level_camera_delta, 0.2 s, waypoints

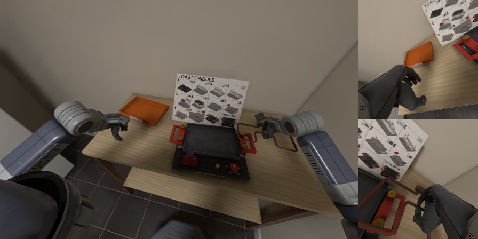R 399 482 377, 2 100 4, 39 -4 92, 0, tips 17 37 106, 19 55 108, 6 45 63, -10 43 56, -22 42 51. L -247 437 347, 0 100 0, 0 0 -100, 40, tips 15 -20 124, 21 -74 125, 4 -75 125, -12 -75 122, -27 -77 110. Base. Camera 628, 0 71 70, 100 0 0

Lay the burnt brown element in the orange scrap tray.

R459501465500504500500t504521486i504480485m500499501r500499500l501499500 L500500500500500500501t500500500i500499500m500500500r500501500l500500500 B500500500
